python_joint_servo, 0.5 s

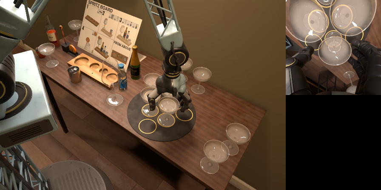R joints 5 39 -5 121 11 20 -1, 606 -83 117, 2 1 -100, 95 -31 1, 111, tips 0 -68 176, 30 56 178, 0 66 178, -30 57 178. Torso joints 606. Base. Camera 223 -586 832, 32 61 -72, 89 -46 0
arm.servo_j([0.088, 0.673, -0.084, 2.108, 0.197, 0.354, -0.023])
arm.gripper.move(0.111)
arm.move_thumb(0.000, -0.068, 0.176)
arm.move_index(0.030, 0.056, 0.178)
arm.move_middle(0.000, 0.066, 0.178)
arm.move_ring(-0.030, 0.057, 0.178)
torso.move(0.606)
base.move(0.000, 0.000, 0.000)

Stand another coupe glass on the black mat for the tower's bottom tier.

arm.servo_j([0.114, 0.600, -0.087, 2.073, 0.150, 0.462, -0.081])
arm.gripper.move(0.110)
arm.move_thumb(0.000, -0.067, 0.176)
arm.move_middle(0.000, 0.066, 0.179)
arm.move_ring(-0.030, 0.056, 0.178)
